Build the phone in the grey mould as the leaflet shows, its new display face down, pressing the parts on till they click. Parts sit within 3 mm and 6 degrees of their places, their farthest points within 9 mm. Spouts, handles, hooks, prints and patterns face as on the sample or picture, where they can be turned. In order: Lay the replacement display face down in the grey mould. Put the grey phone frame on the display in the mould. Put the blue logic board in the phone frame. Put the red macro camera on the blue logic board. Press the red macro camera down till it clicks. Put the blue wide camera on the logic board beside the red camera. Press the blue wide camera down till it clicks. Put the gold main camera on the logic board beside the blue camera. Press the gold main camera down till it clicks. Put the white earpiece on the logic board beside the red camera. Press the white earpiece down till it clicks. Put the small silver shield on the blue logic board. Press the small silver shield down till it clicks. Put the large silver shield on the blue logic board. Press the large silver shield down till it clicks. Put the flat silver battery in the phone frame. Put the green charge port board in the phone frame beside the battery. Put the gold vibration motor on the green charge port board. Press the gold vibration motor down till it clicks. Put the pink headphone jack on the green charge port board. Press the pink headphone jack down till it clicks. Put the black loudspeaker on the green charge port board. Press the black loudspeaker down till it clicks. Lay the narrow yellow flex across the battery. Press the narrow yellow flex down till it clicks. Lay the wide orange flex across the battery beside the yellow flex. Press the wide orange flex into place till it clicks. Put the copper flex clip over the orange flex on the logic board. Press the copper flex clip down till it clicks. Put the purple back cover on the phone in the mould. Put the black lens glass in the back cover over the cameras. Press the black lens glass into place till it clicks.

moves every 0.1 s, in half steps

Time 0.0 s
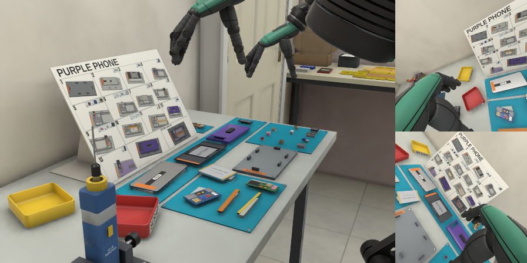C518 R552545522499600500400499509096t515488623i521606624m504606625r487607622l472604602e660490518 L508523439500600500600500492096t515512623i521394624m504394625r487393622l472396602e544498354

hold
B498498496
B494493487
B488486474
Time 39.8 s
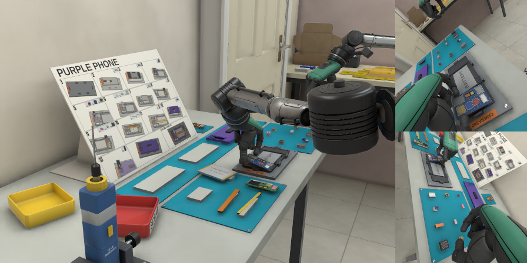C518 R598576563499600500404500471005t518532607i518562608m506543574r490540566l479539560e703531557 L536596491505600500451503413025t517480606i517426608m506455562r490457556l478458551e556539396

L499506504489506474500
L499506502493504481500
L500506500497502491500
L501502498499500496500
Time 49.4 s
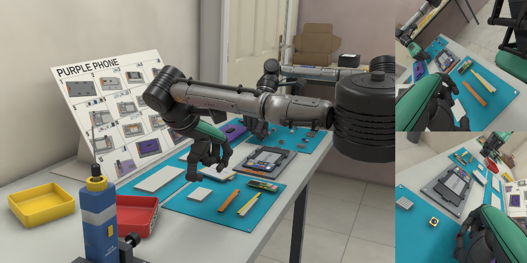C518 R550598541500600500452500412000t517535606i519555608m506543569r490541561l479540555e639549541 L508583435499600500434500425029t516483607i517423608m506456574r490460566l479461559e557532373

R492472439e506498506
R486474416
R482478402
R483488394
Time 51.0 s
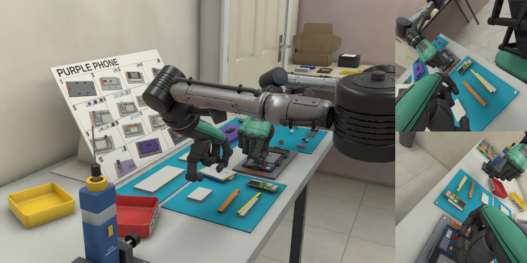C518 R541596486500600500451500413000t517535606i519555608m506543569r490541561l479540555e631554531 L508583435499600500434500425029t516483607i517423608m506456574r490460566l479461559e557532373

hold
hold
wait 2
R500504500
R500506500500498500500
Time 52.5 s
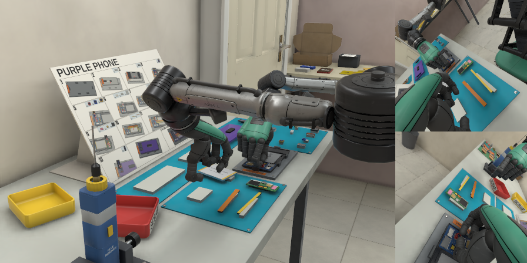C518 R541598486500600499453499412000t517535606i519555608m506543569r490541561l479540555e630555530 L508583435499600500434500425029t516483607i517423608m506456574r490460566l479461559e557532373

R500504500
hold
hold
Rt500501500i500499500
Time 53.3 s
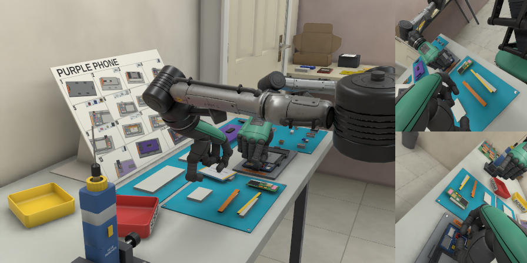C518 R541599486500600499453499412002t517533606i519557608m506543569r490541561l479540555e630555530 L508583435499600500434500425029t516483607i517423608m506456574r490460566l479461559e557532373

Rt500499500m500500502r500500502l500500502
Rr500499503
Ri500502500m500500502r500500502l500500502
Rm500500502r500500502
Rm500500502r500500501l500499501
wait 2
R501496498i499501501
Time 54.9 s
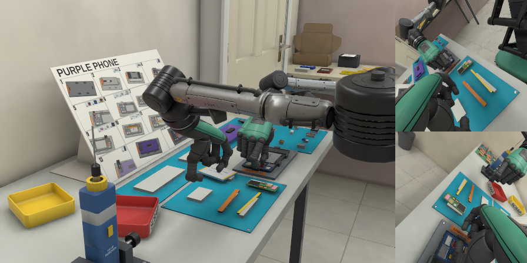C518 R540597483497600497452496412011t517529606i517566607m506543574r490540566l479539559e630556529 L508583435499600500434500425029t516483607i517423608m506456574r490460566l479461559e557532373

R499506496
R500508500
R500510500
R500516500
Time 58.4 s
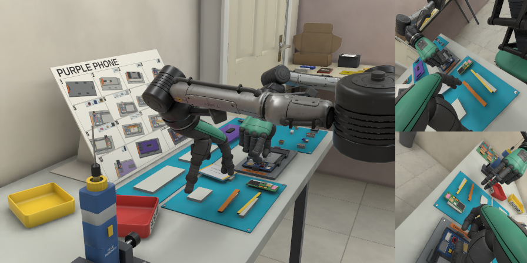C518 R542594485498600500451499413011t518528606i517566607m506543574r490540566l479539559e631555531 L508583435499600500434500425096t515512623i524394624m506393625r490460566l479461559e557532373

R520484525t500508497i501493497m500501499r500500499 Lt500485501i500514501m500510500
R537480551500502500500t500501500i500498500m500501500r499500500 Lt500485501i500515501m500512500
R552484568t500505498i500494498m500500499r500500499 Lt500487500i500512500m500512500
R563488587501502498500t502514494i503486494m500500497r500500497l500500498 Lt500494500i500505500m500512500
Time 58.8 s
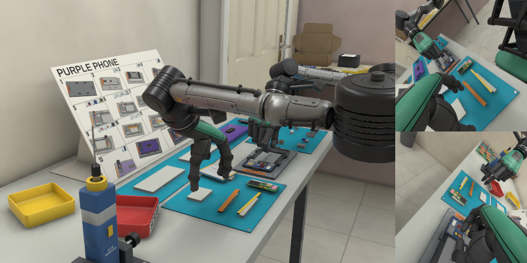C518 R550591496498600500451499413003t518534605i518560606m506543573r490540565l479539559e638554538 L508583435499600500434500425069t515494624i524412625m506408625r490460566l479461559e557532373

R568494590501502498500t500500501i500499500m500500501r500500501l500500501 Lt500495500i500505500m500505500
R570496593t499495503i498506503r500500501 Lt500498500m500505500
R570500593499502497500t499491504i498509505 Lt500494500m500501500
R568502592499504497500i499504502e575488540 Lt501486499i500506500m500505499r500499498l500500498
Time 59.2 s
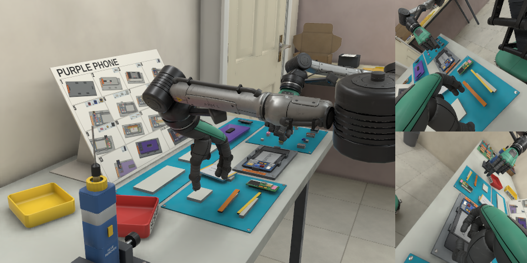C518 R564590515498600500449499414005t518532606i518562608m506544574r490540566l479539560e653554548 L508583435499600500434500425059t515489624i524415625m506414625r490460566l479461559e557532373

R568506592 Lt500498500i500501500m500501500r500500501l500501500
R566508590501502498500 Lt500505500i500499500m500501500r500500501l500500501
R564512585501502496500 Ll500500501
R555516573
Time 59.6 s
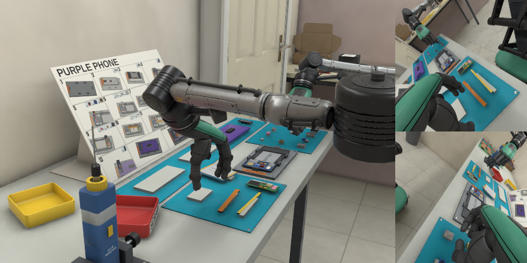C518 R575592530499600500448500415006t518532606i518562608m506544575r490540566l479539560e668552554 L508583435499600500434500425059t515490624i524416625m506415625r490460566l479461560e557532372

R542518559501502498500
R528522538
R516520522
hold
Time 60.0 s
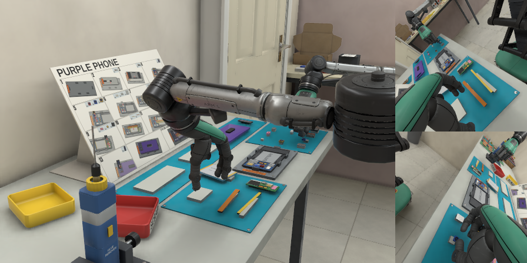C518 R582596540500600500447500415006t518532606i518562608m506544575r490540566l479539560e675551555 L508583435499600500434500425061t515491624i524416625m506415625r490460566l479461560e557532372

hold
hold
hold
R500506500
R500512500498502499500
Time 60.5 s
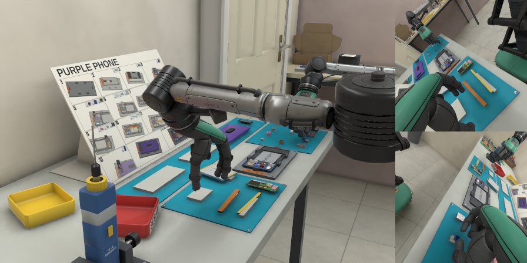C518 R582597540500600501447501415006t518532606i518562608m506544575r490540566l479539560e675551555 L508583435499600500434500425061t515491624i524416625m506415625r490460566l479461560e557532372

R500516500
R500514500
R500510500
R500506500
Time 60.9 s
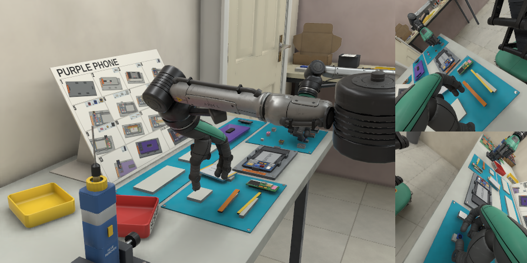C518 R582599540500600500446500416006t518532606i518562608m506544575r490540566l479539560e675553555 L508583435499600500434500425061t515491624i524416625m506415625r490460566l479461560e557532372

hold
R501502498
Rt500503500i500497500
Rt500505500i500495500
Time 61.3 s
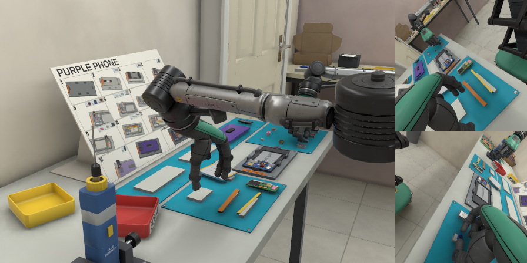C518 R582600539500600500446500416005t518533606i518561608m506544575r490540566l479539560e675553555 L508583435499600500434500425061t515491624i524416625m506415625r490460566l479461560e557532372

Ri500495500
Ri501495500
Rt500499500i500499500
Rt500499498i500498498m500500498r500500499l500500499
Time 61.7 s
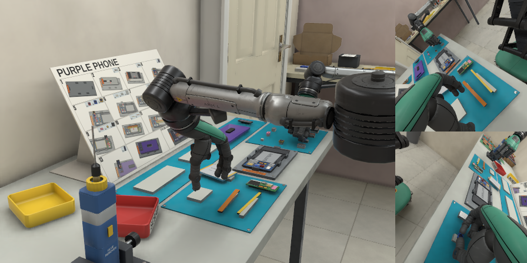C518 R582600539500600500446500416001t518535607i518557608m506544575r490540566l479539560e675553555 L508583435499600500434500425061t515491624i524416625m506415625r490460566l479461560e557532372

Rm500500497r500500497l500500497
Rt500502499i500497499m500500497
Rm500500497r500500497
Rm500500497r500501498l500501498
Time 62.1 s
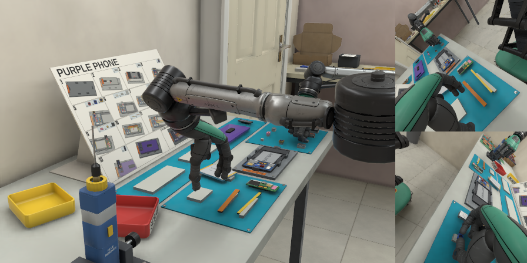C518 R582600539500600500446500416001t517534606i518556608m507544571r490540563l478539557e675553555 L508583435499600500434500425061t515491624i524416625m506415625r490460566l479461560e557532372

Rm500500497r500501498
hold
R497494497l501500499
R493484489
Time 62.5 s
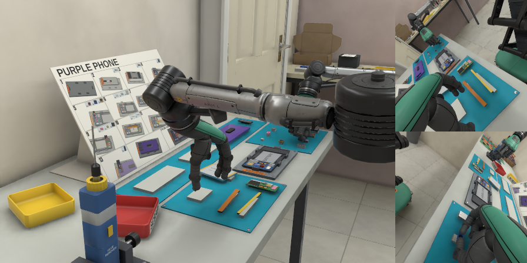C518 R582599539500600500446500416001t517534606i518556608m507544568r490541561l479540555e674553555 L508583435499600500434500425061t515491624i524416625m506415625r490460566l479461560e557532373

R477476472
R460474452e462498494
R445476433e447502490
R436480424e436504482
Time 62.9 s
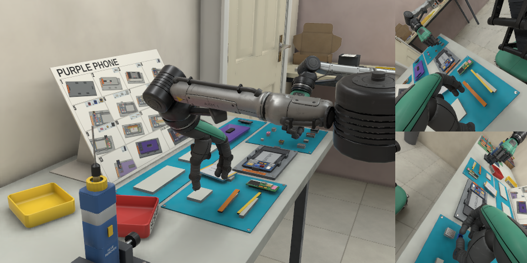C518 R573594529500600500446500416001t517534606i518556608m507544568r490541561l479540555e667552554 L508583435499600500434500425061t515491624i524416625m506415625r490460566l479461560e557532373

R432488416
R430490415499498502500
R432496416
R432498416
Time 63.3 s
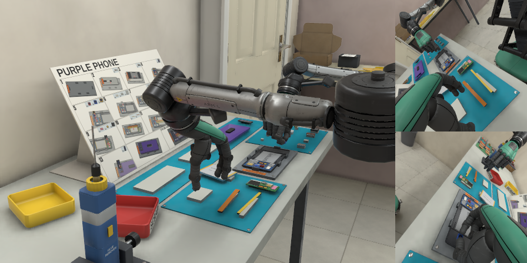C518 R559593512501600499447500415001t517534606i518556608m507544568r490541561l479540555e653554548 L508583435499600500434500425061t515491624i524416625m506415625r490460566l479461560e557532373

R433500419
R435502419
R440504425
R447508433500498500500e444492458
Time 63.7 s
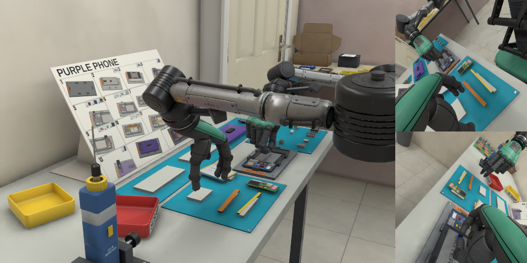C518 R546594496501600499447500415001t517534606i518556608m507544568r490541561l479540555e638555538 L508583435499600500434500425061t515491624i524416625m506415625r490460566l479461560e557532373

R456510447
R465512458
R474512469
R485514481499500502500
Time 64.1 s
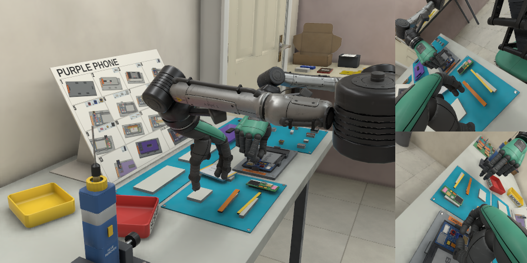C518 R539596488501600499448500415001t517534606i518556608m507544568r490541561l479540555e630554531 L508583435499600500434500425061t515491624i524416625m506415625r490460566l479461560e557532372

R493510489
hold
hold
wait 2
R500502500501500498500
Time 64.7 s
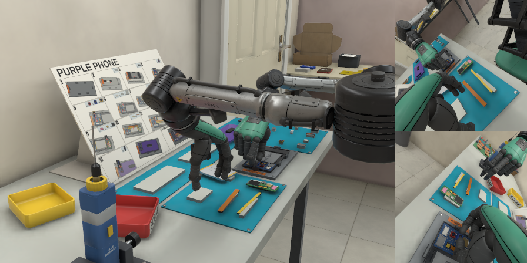C518 R539597487500600499448499415001t517534606i518556608m507544568r490541561l479540555e630554530 L508583435499600500434500425061t515491624i524416625m506415625r490460566l479461560e557532372

hold
R497504501501500498500
R499504502501500498500
R500504500
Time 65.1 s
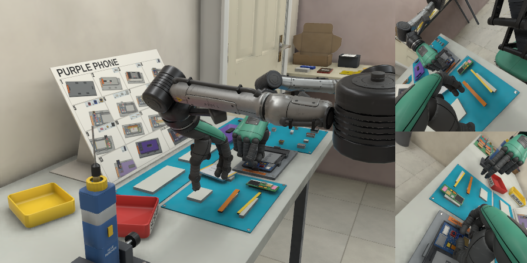C518 R539598487502600500448501415001t517534606i518556608m507544568r490541561l479540555e629554529 L508583435499600500434500425061t515491624i524416625m506415625r490460566l479461560e557532372

hold
Rt500501500i500499500
Rt500499500i500501500
Rt500498500i500502500
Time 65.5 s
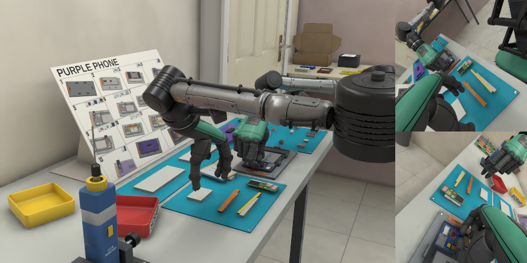C518 R539599487502600500448501415001t517534606i519557608m507544568r490541561l479540555e629554529 L508583435499600500434500425061t515491624i524416625m506415625r490460566l479461560e557532373

Rt500497500i500503500
Rt500498500
Rt500500501
Rt500501500i499502500
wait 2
R500496500
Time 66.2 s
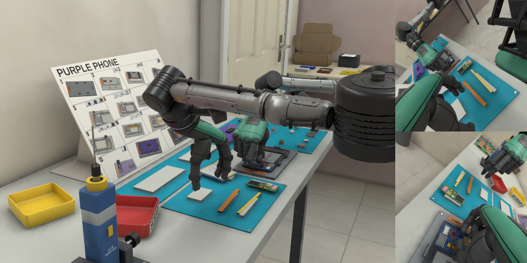C518 R539599487502600500448501415004t517533606i518559607m507544568r490541561l479540555e629554529 L508583435499600500434500425061t515491624i524416625m506415625r490460566l479461560e557532372

R500492500t500497500i499504501
R500490500t500495500i499508500m500500502r500500502l500500502
R499492497i499506500m500500504
R496494492499498504500i500503500m500500505
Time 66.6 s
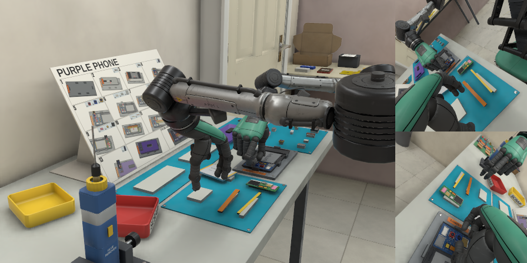C518 R539597487502600500448501415011t517529606i517566608m507544571r490541563l479540557e629554529 L508583435499600500434500425061t515491624i524416625m506415625r490460566l479461560e557532372

R492496485496496507500r500500502l500500502
R491498482495494509500i500499500
R493500483498494508500r500500502
R495502490498496506500m500500501l500499501
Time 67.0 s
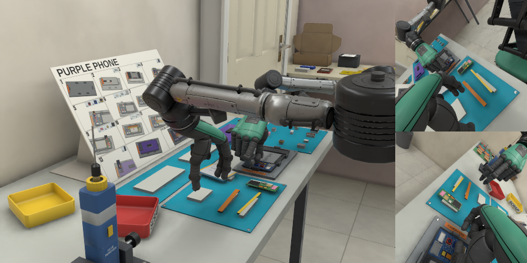C518 R537597484497600497451496413012t517528606i517566608m507544573r490541565l479540558e628555528 L508583435499600500434500425061t515491624i524416625m506415625r490460566l479461560e557532372

R497504495r500499501
R500506500r500499501
R502510501
R502516501
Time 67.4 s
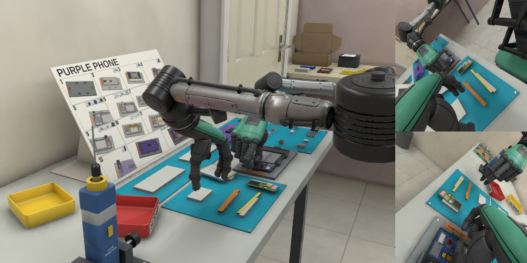C518 R536598484496600497452495413011t517529605i517566608m507544574r490540566l478539559e628555527 L508583435499600500434500425061t515491624i524416625m506415625r490460566l479461560e557532372

R500524500
R500530500
R500534500t500499503
hold
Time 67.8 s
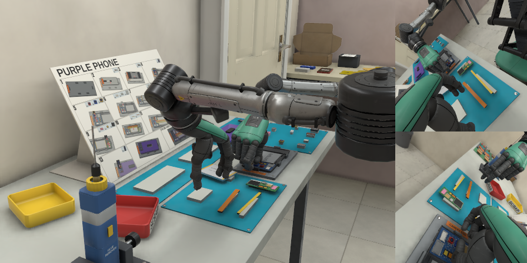C518 R537599484495600497451495413009t517530602i517566608m507544574r490540566l478539559e628556527 L509582435499600500434499425061t515491624i524416625m506415625r490460566l479461560e557532373

R499532497t500497506
Rt501496507
R499528496
R501514498t501494508
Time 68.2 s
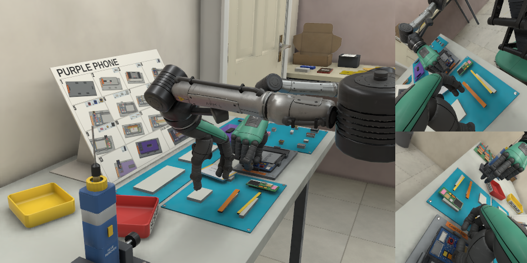C518 R536599484495600497451495413009t517531603i517566608m507544574r490540566l478539559e628556527 L509582435499600500434500425061t515491624i524416625m506415625r490460566l479461560e557532373

R502498501t501494508
R501486503501500498500t501493508
R505478506
R510476516503500497500
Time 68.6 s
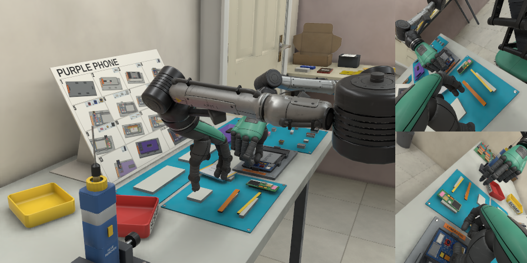C518 R537596484497600498452497413015t518525611i517566608m507544574r490540566l478539559e628555527 L508583435499600500434500425061t515491624i524416625m506415625r490460566l479461560e557532372

R514482521505500497500t500501498
R509490518t500504496
R504498508t500504496
Rt500502497
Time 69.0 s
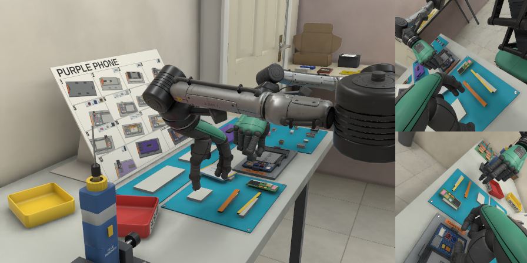C518 R538594487498600500451499413012t518528608i517566608m507544574r490540566l478539559e629553529 L508583435499600500434500425061t515491624i524416625m506415625r490460566l479461560e557532372

hold
hold
R507490511t500501499i501498499 Lt500494500i500505500m500505500
R515484526t500507497i501492497m500500498r500500498l501500499e512490521
R528480553t500501499i500498499m499500500r499500500l501500500e528490538 Li500505500m500505500
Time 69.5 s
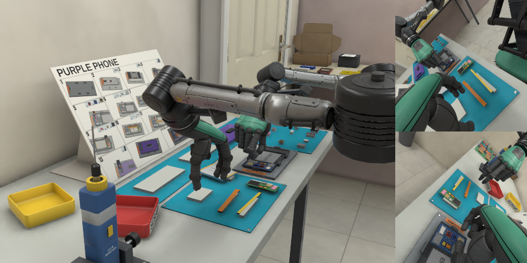C518 R540592489498600500451499413009t518530606i518563607m507544574r490540565l479539559e630553531 L508583435499600500434500425053t515487624i524419625m506419625r490460566l479461560e557532373

R540484573501500498500t500508497i501493497m500500498r500500499l500500499 Lt500493500r500500499
R549488591t500498502i500503502m500500501r500500501l500500501 Lt501481497i499509499m500509498r500500497l500499498
R552494596i499503502r500500501 Lt500495500i500503500m500503500r500500499l501500500
R553500598 Lt500506500i500498500m500499500r500500501l500500501
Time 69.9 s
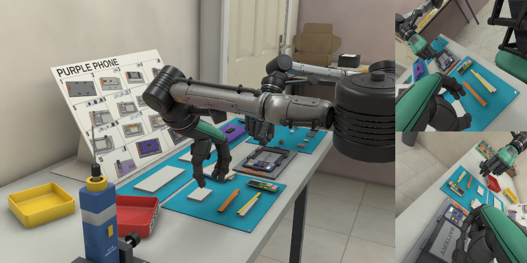C518 R547590504498600501451500413004t518533605i518561607m506543573r490540565l479539559e640552541 L508583435499600500434500425035t516475623i523425625m506425624r490460565l478461559e557532373

R553504598499500497500
R552508596 Li500497500
R549512591e543492530
R541516576501498498500
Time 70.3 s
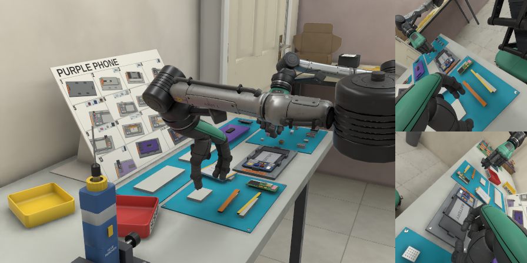C518 R559591525499600500451499413008t518530607i518564608m506544574r490540566l479539560e651552548 L508583435499600500434500425049t515485624i523421625m506422625r490460566l478461560e557532373

R534518561
R522522538
R512520523501500498500
R505514510
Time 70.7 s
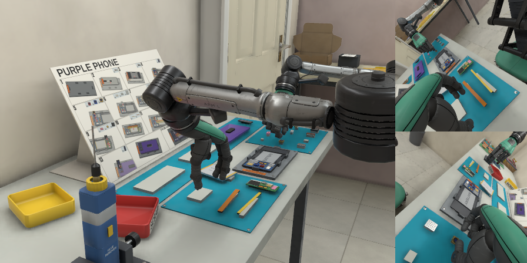C518 R564595534500600500452500412008t518530607i518564608m506544574r490540566l479539560e655553550 L508583435499600500434500425049t515485624i523421625m506421625r490460566l478461560e557532373

hold
hold
hold
R499504497
R498510499
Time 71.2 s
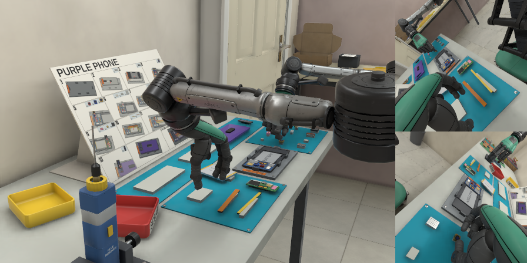C518 R564597535500600500452500412008t518530607i518564608m506544574r490540566l479539560e655553550 L508583435499600500434500425049t515485624i523421625m506421625r490460566l478461560e557532373

R498514499
R498512499
R500510500
R500506500
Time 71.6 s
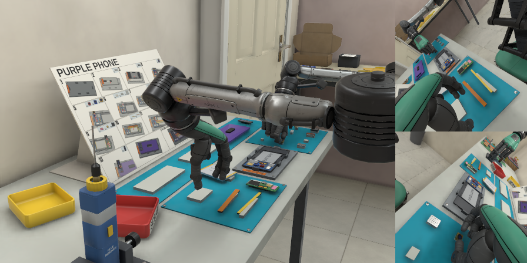C518 R564599535500600500452500412008t518530607i518564608m506544574r490540566l479539560e655554549 L508583435499600500434500425049t515485624i523421625m506421625r490460566l478461560e557532373

hold
R501500498
Rt500503500i501497500
Rt500505500i501495500
R500500500i501495500
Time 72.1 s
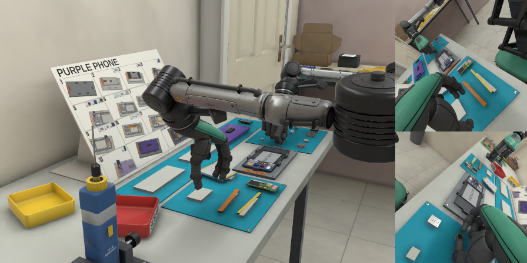C518 R564600534500600500452500412007t518531607i518562608m506544574r490540566l479539560e655554549 L508583435499600500434500425049t515485624i523421625m506421625r490460566l478461560e557532373

Ri500495500
Ri500495500
Rt500499499i500498499m500500499r500500499
Rt500500498m500500497r500500497l500500498
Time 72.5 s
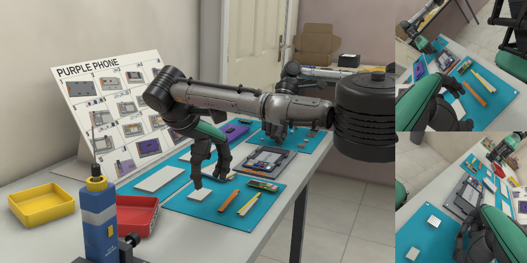C518 R564599534500600500452500412003t518533607i518558609m506544574r490540566l479539560e655554549 L508583435499600500434500425049t515485624i523421625m506421625r490460566l478461560e557532373

Rt500503498i501497498
Rm500500497r500500497l500500497
Rm500500497r500501498
Rr500501498l501501498
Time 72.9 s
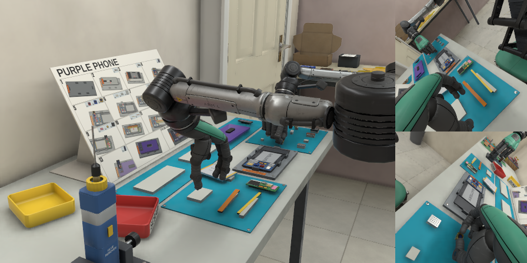C518 R564600535500600500452500412003t518533606i519558608m507544570r490540562l478539557e655554549 L508583435499600500434500425049t515485624i523421625m506421625r490460566l478461560e557532373

hold
R499494497t500502499
R495484490
R483474474499502502500
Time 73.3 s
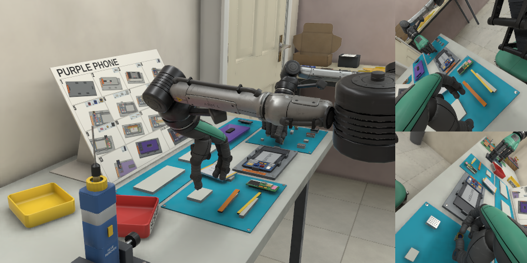C518 R563598534500600500452500412003t518533607i519558608m507544569r490541561l479540555e654554549 L508583435499600500434500425049t515485624i523421625m506421625r490460566l478461560e557532373

R469470451
R456474432500502500500
R448482419
R443488413500502500500e445494468
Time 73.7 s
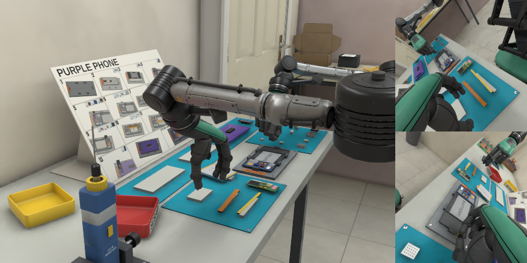C518 R555593522500600500451500413003t518533607i519558608m507544569r490541561l479540555e647553545 L508583435499600500434500425049t515485624i523421625m506421625r490460566l478461560e557532373

R444494411500504500500e444494466
R445496414500504500500e445494462
R446502416500504500500
R451504422499504502500
